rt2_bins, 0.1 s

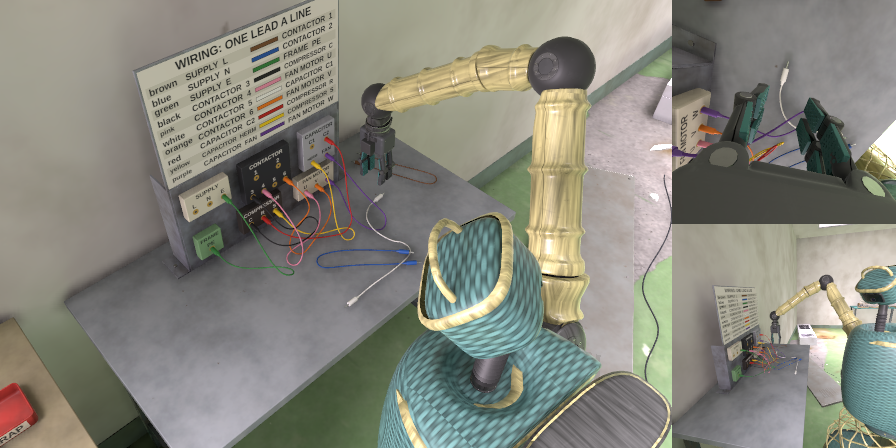R 724 -355 131, 0 -3 -100, -98 -18 0, 48. Base. Camera -189 483 1193, 55 -42 -72, -61 -79 0

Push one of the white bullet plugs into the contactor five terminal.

0 129 128 117 128 128 128 145 128 128 128
